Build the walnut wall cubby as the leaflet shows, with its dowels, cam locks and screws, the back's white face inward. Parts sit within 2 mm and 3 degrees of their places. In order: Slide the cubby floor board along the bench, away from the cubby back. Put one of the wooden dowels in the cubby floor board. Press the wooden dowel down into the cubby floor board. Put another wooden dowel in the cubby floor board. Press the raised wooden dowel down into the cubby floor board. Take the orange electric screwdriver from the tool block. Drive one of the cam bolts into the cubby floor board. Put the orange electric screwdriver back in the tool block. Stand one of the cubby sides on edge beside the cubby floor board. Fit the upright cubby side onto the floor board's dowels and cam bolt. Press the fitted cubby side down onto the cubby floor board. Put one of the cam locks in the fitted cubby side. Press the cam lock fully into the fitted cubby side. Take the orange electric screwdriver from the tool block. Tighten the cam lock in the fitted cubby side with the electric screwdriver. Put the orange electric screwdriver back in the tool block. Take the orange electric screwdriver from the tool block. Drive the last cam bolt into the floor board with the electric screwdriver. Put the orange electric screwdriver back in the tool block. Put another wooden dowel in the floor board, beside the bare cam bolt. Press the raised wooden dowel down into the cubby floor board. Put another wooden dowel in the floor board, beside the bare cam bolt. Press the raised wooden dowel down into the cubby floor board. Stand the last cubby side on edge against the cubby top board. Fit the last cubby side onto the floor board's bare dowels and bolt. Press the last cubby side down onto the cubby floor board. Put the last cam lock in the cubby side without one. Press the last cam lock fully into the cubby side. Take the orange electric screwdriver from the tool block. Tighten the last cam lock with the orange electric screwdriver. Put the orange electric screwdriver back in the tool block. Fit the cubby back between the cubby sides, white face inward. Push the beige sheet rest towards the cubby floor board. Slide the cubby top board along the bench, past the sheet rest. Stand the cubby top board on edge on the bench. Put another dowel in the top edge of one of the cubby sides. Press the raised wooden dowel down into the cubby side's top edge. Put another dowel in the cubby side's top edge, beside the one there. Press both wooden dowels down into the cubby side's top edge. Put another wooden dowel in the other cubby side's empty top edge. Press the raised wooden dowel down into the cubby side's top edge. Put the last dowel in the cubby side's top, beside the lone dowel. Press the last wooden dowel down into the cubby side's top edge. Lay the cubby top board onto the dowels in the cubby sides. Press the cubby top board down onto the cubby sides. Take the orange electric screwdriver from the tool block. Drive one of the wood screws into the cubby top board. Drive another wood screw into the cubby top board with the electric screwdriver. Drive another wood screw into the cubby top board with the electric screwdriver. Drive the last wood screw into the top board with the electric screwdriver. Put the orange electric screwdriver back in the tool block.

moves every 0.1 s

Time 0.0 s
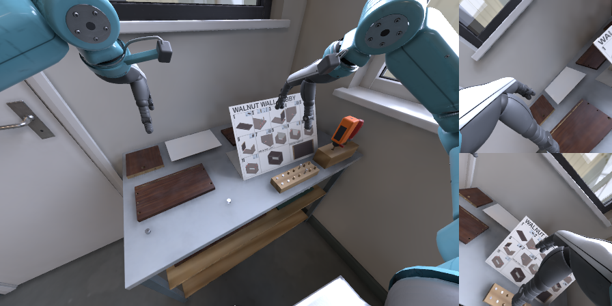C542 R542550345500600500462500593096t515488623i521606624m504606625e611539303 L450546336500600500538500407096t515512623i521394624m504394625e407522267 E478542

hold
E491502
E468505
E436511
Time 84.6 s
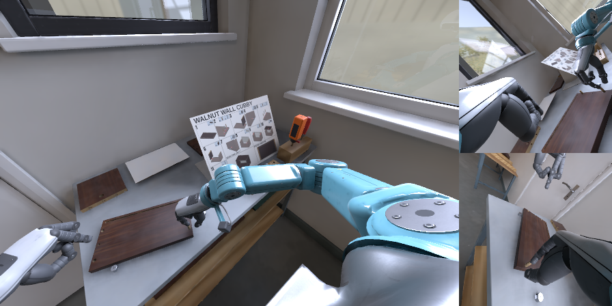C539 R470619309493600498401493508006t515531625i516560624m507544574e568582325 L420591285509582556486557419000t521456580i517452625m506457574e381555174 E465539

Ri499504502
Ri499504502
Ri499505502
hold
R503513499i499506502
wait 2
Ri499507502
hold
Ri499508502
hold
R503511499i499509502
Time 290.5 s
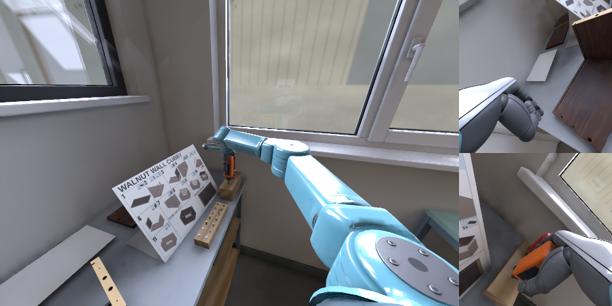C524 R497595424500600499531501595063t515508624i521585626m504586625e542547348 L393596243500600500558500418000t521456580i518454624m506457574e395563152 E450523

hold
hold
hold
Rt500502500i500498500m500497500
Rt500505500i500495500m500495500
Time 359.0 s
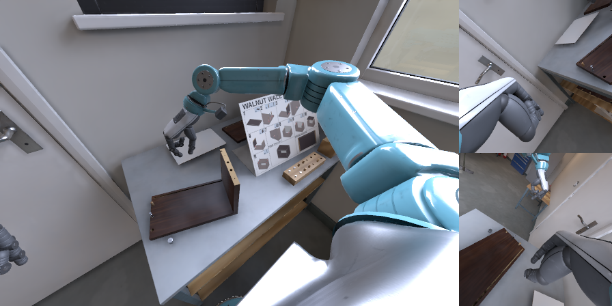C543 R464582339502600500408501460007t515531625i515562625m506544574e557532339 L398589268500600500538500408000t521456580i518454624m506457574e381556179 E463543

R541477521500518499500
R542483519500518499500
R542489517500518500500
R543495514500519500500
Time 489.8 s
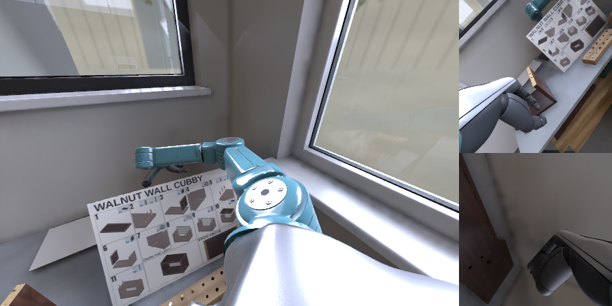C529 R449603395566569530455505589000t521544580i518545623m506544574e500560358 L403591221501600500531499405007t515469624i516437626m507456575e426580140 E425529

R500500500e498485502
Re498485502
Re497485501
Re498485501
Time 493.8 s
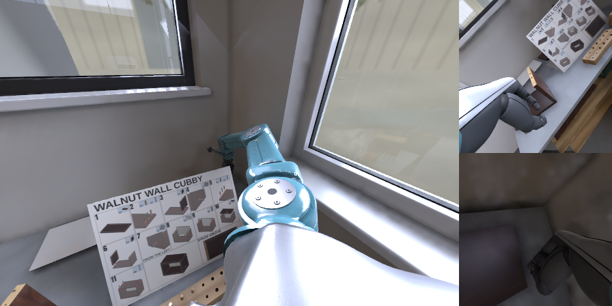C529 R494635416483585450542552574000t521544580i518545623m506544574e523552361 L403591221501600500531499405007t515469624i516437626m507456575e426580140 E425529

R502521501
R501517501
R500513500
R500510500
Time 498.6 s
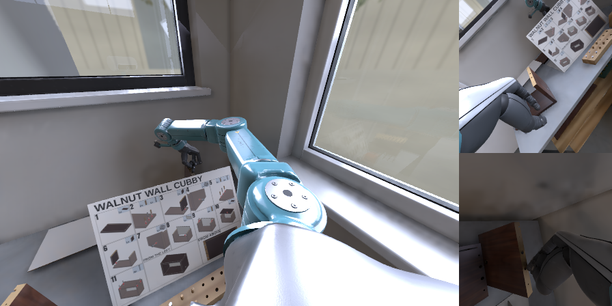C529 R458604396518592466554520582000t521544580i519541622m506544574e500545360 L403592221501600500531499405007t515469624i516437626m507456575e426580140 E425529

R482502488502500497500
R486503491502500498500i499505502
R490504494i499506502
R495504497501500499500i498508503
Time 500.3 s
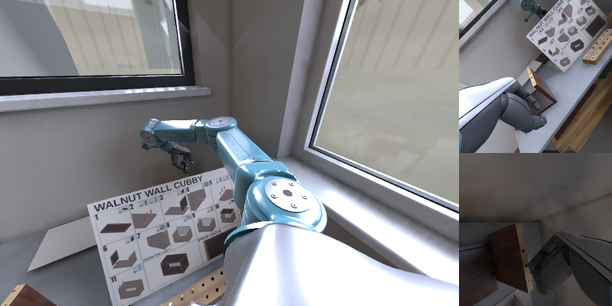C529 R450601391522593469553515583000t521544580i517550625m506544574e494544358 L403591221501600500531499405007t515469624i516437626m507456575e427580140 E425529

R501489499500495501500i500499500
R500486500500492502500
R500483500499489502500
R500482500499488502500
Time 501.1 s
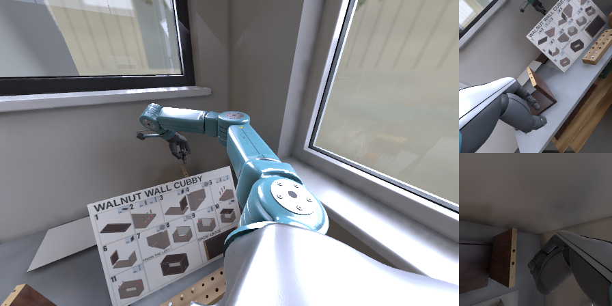C529 R451588391524593474527519594000t521544580i517548625m506544574e502541360 L403591221501600500531499405007t515469624i516437626m507456575e426580140 E425529

hold
R499499500500499500500
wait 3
Rt500500508i499508502m500500504
Rt498492529i499527504m499505522
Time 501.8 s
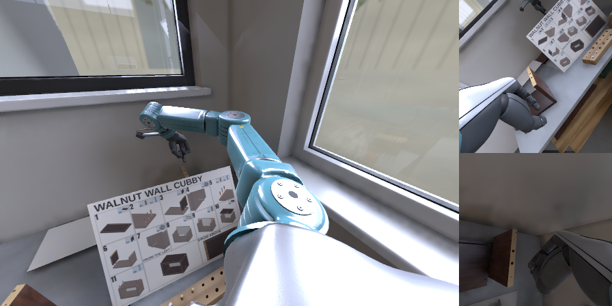C529 R450587391525593474525519595000t521544582i517550625m506543575e503540360 L403591221501600500531499405007t515469624i516437626m507456575e427580140 E425529

Rt496468542i502545502m498527543
Rt495449533i503541499m498552544
Rt497455514i503531495m499551526
Rt499472500i503516496m500537507
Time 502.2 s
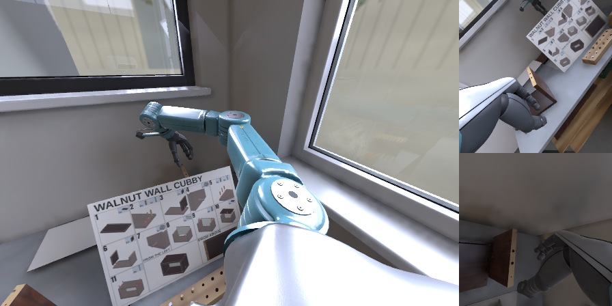C529 R450587391525593474525519595079t516499625i519598626m504589625e503540360 L403591221501600500531499405007t515469624i516437626m507456575e427580140 E425529

Rm500518500
hold
hold
hold
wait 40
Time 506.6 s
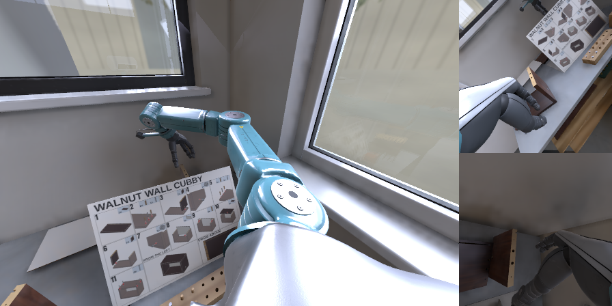C529 R450587391525593474525519595096t516488623i521606624m504607625e503540360 L403591221501600500531499405007t515469624i516437626m507456575e427580140 E425529

R500500501500496501500t499507501i500494501m500498500
R499500502499492502500t499513501i500488501m500492500
R497501503499488503500t500516501i500485501m500488500
R496502505499484503500t500513500i500488500m500488500
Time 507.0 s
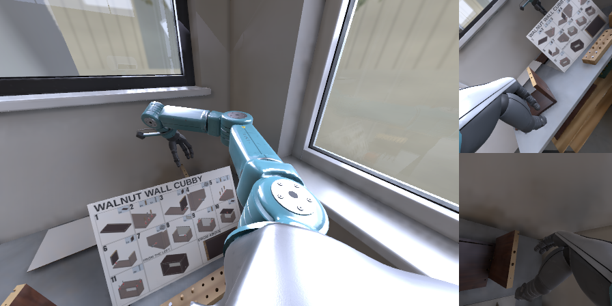C529 R450587392525594476515521597081t515500624i521594625m504599625e505541360 L403591221501600500531499405007t515469624i516437626m507456575e426580140 E425529

R496502505499482503500t500513500i500488500m500488500
R497502505499481503500t500514500i500488500m500488500
R497502506499481504500t500508500i500489500m500488500
R496502506498481504500t500505500i500495500m500488500
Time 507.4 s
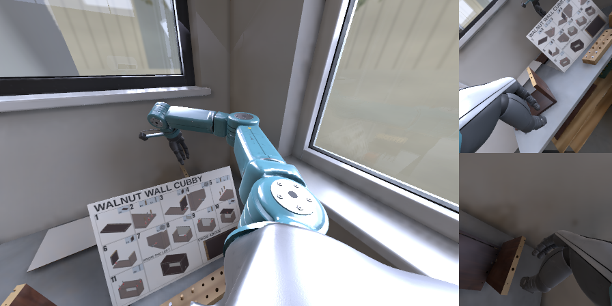C529 R448588394527595482487522597050t515516624i521579625m504584625e510542361 L403591221501600500531499405007t515469624i516437626m507456575e427580140 E425529

R496502505498481504500t500503500i500498500m500499500
R496502505499481504500t501520497i500487498m500496499
R496502506499481504500t500501500i500498500m500497500
R496501506499482504500t501514497i500490498m500491499
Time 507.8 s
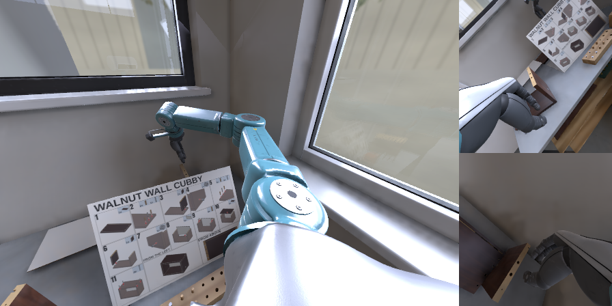C529 R446589397526596487459523588031t516527623i521570625m504577625e514543362 L403591221501600500531499405007t515469624i516437626m507456575e426580140 E425529

R496501506499482504500t499491501i500506501m500498500
R497502506499481504500
R497503505498481504500
R497502505498481504500
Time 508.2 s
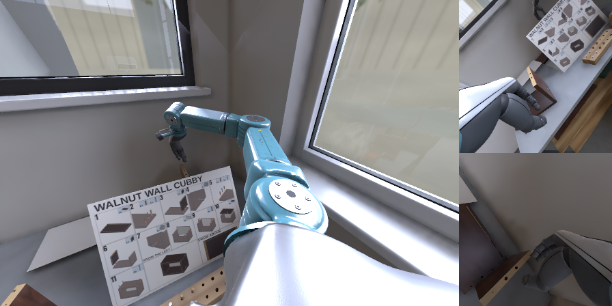C529 R445590399524597492436522573040t515520624i521575626m504575625e518544362 L403591221501600500531499405007t515469624i516437626m507456575e426580140 E425529

R497501505499481504500
R497502505499481504500
R498503503499482503500
R499503501499483503500
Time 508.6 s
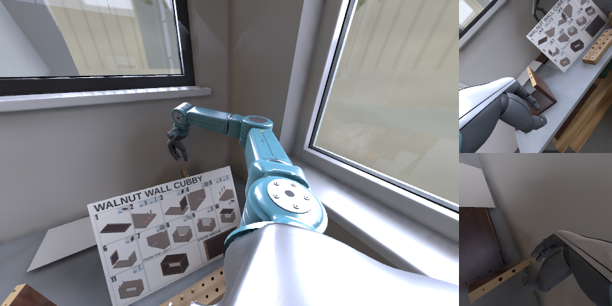C529 R443591401520598496417519553042t515518624i521575626m504575625e519544362 L403591221501600500531499405007t515469624i516437626m507456575e426580140 E425529

R500503500499483504500
R501504499499484504500
R502504497499484503500
R502504496499484503500
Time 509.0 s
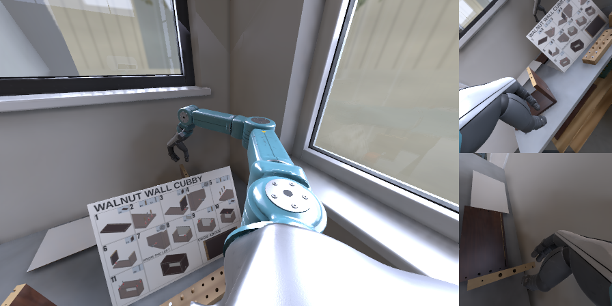C529 R443592401516599499406515531042t515518624i521575626m504575625e522545361 L403591221501600500531499405007t515469624i516437626m507456575e426580140 E425529

R502505496498484503500
R503505497498485503500
R503504497499485503500
R502504496499484503500
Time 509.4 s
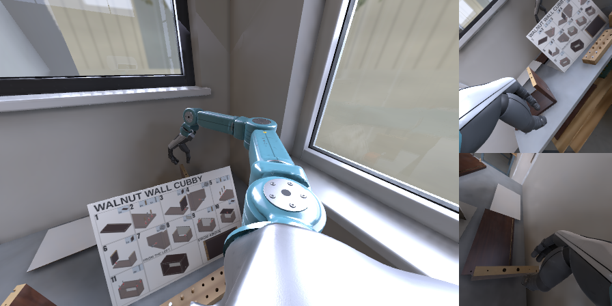C529 R444594399511599501401511508042t515518624i521575626m504575625e523545361 L403591221501600500531499405007t515469624i516437626m507456575e427580140 E425529

R502505496499484503500
R502505496499484503500
R503504496499484503500
R502504496499484503500
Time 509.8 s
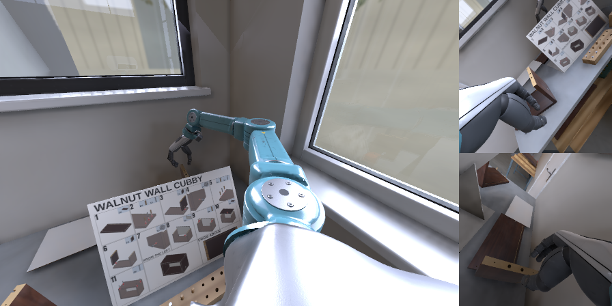C529 R445596398507600501401507485042t515518624i521575626m504575625e522546361 L403591221501600500531499405007t515469624i516437626m507456575e427580140 E425529

R502505496499484502500e494498501
R502505496499485502500e492497501
R502504497499485503500
R503505497498485503500
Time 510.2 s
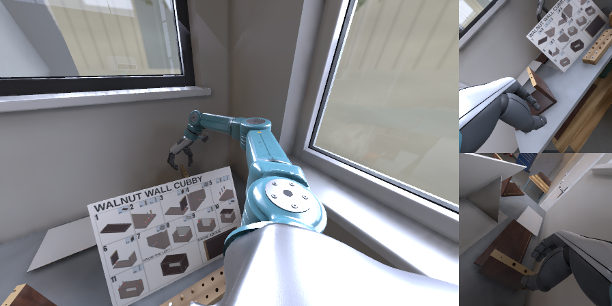C529 R446598396502600501407502463042t515518624i521575626m504575625e519546362 L403592221501600500531499405007t515469624i516437626m507456575e427580140 E425529

R502504497499487502500
R501502498499491501500
hold
R500501500500499500500
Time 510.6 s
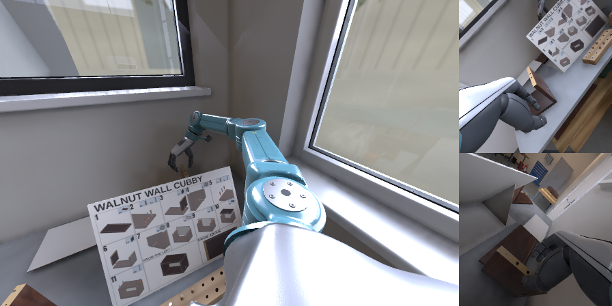C529 R446599395500600500413500451042t515518624i521575626m504575625e516546362 L403592221501600500531499405007t515469624i516437626m507456575e427580140 E425529

hold
hold
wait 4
R501507500
R502515499
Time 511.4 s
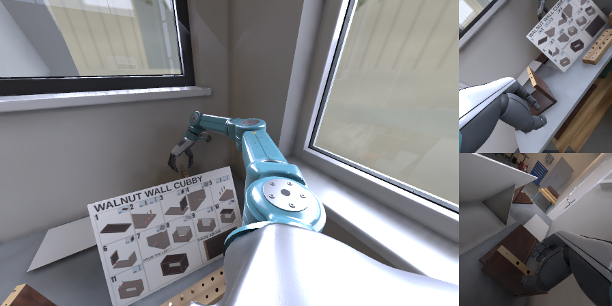C529 R446600395500600500413500450042t515518624i521575626m504575625e516546362 L403592221501600500531499405007t515469624i516437626m507456575e427580140 E425529

R502521499
R501522500
R500521500
R500517500
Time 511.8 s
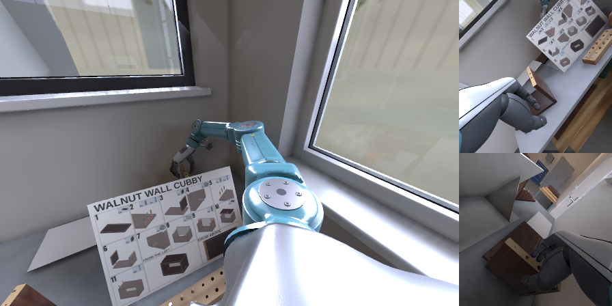C529 R447609395500600500413500450042t515518624i521575626m504575625e515549362 L403592221501600500531499405007t515469624i516437626m507456575e427580140 E425529

R500510500
hold
hold
hold
Rt501506500i500495500m500496500
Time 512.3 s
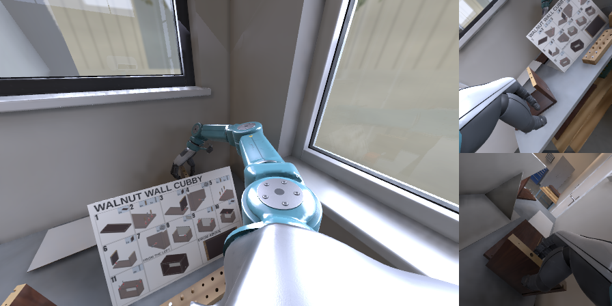C529 R447611395500600500413500450042t515519624i521575626m504575625e515549362 L403592221501600500531499405007t515469624i516437626m507456575e427580140 E425529

hold
Ri500494500m500496500
Rt500504500i500494500m500496500
Rt500503500i500494500m500496500
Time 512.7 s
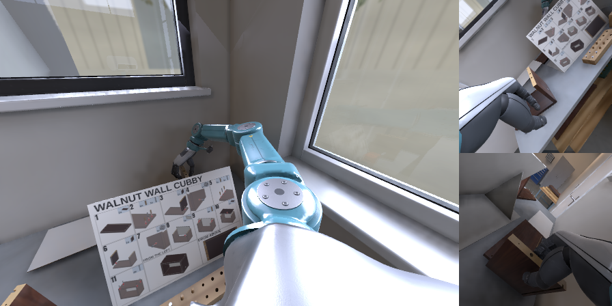C529 R447611395500600500413500450028t515525624i521567626m504569625e515549362 L403592221501600500531499405007t515469624i516437626m507456575e427580140 E425529

Rt500503500i500494500m500496500
Rt500504500i500494500m500496500
Rt500504500i500494500m500496500
Rt500504500i500494499m500496500
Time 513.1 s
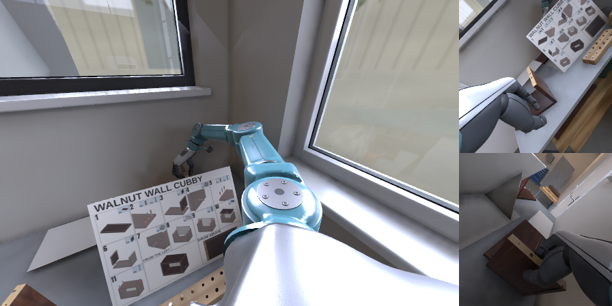C529 R447611395500600500413500450018t516529624i521560626m504564625e515549362 L403592221501600500531499405007t515469624i516437626m507456575e427580140 E425529

Rt500504500i500494499m500496500
Rt500504500i500498500m500496500
Rt500499500i501500500m500496500
Rm500496501
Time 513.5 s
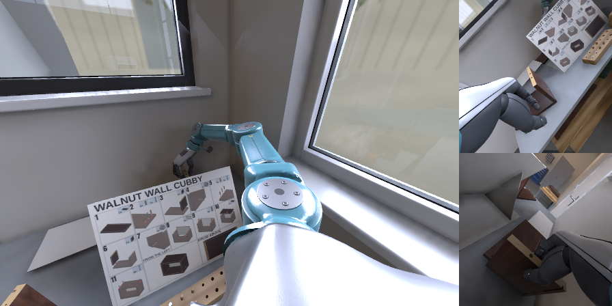C529 R447611395500600500413500450015t515530625i521559626m504560625e515549362 L403592221501600500531499405007t515469624i516437626m507456575e427580140 E425529

Rm500496500
Rm500495500
Rt500512497i499494498m500497498
Rt503531488i498482492m501492495
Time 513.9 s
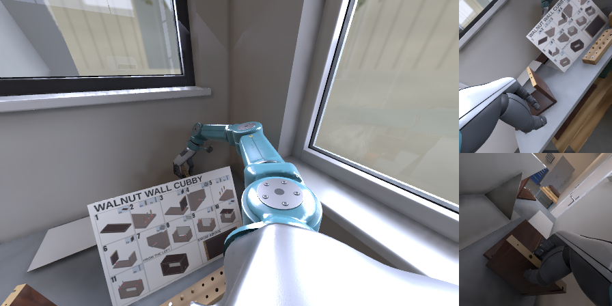C529 R447611395500600500413500450012t515530624i521557625m504557626e515549362 L403592221501600500531499405007t515469624i516437626m507456575e427580140 E425529

Rt506545476i498472485m501486492
Rt507547472i498469482m501483490
Rt507546473
hold
hold
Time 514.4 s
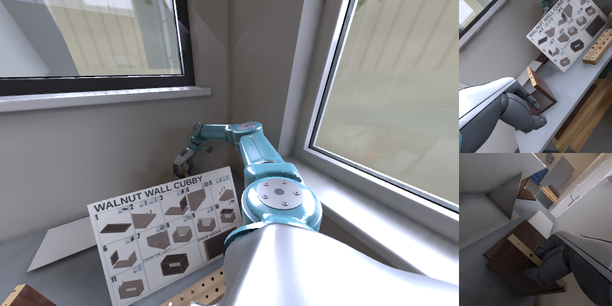C529 R447612395500600500413500450009t516533624i521557625m504557625e515549362 L403592221501600500531499405007t515469624i516437626m507456575e427580140 E425529

hold
Rt499518496i499485493m501483489
Rt500520495i499485492m501482488
Rm502483489
Rt501525493i499489494m504487491
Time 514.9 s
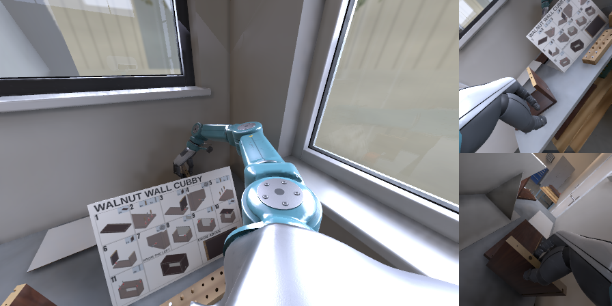C529 R447611395500600500413500450010t515528626i521553623m503553622e515549362 L403592221501600500531499405007t515469624i516437626m507456575e426580140 E425529

Rt500525493m502489492
Rt500525494
Rt500524494i499490494
hold
hold
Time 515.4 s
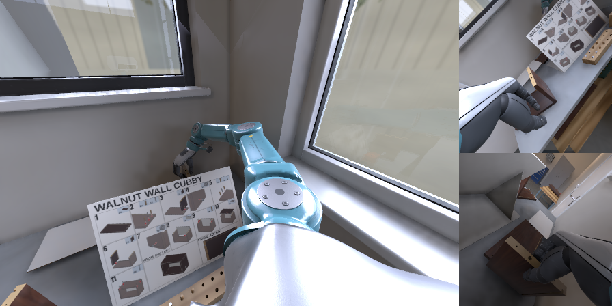C529 R447611395500600500413500450010t515528627i521553622m506553621e515549362 L403592221501600500531499405007t515469624i516437626m507456575e427580140 E425529

R500495500
R501489501
R501483501
R502481500
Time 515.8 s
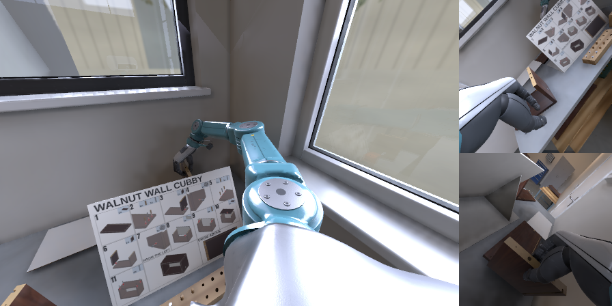C529 R447607395500600500413500450010t514527627i521552621m506553621e516548362 L403592221501600500531499405007t515469624i516437626m507456575e427580140 E425529

R502476499
R503471498
R503472497
R502477498
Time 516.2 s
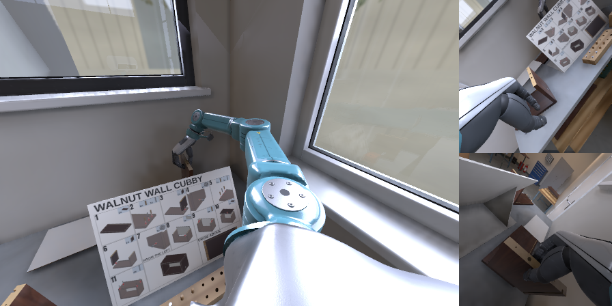C529 R449596395500600500413500451010t514527627i521552621m506553620e519546362 L403592221501600500531499405007t515469624i516437626m507456575e427580140 E425529

R501487499
hold
hold
hold
hold
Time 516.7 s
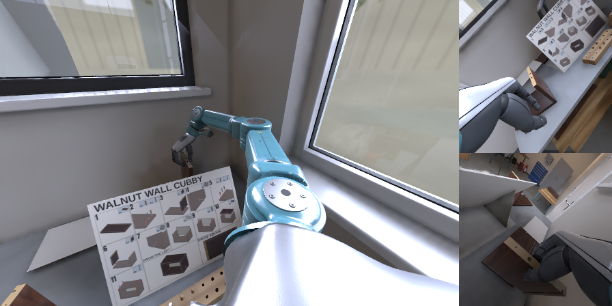C529 R449594395500600500413500450010t514527627i521552621m506553620e519546362 L403592221501600500531499405007t515469624i516437626m507456575e427580140 E425529

R499489498
R499478497
R499465495
R500457494
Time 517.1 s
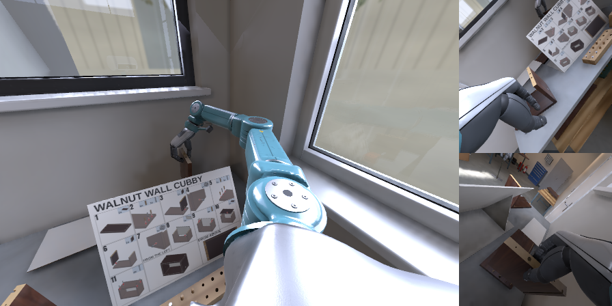C529 R448586393500600500413500450010t514527627i521552621m506553620e520544362 L403592221501600500531499405007t515469624i516437626m507456575e427580140 E425529

R499452494
R499451494
R498451493e490484499 Le500501500
R499451493
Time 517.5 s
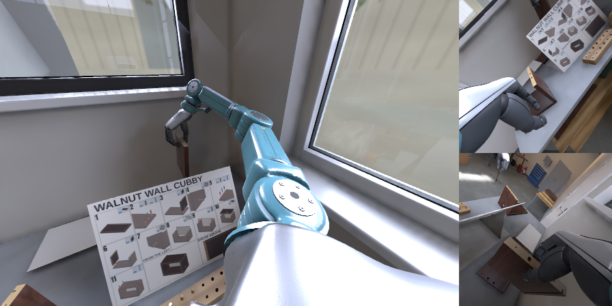C529 R448566391500600500413500450010t514527627i521552621m506553620e517539361 L403592221501600500531499405007t515469624i516437626m507456575e427580140 E425529

R498450491
R497453488
R493456480500499500500
R490461472
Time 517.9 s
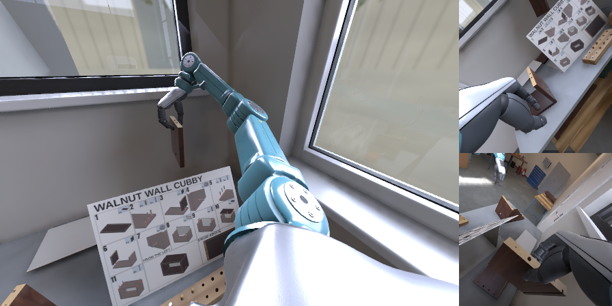C529 R447546385500600500413500450010t514527627i521552621m506553620e512532360 L403592221501600500531499405007t515469624i516437626m507456575e427580140 E425529

R486471462500499500500
R483481455500498500500
R481489452e499497500
R480493451500498500500e499497499
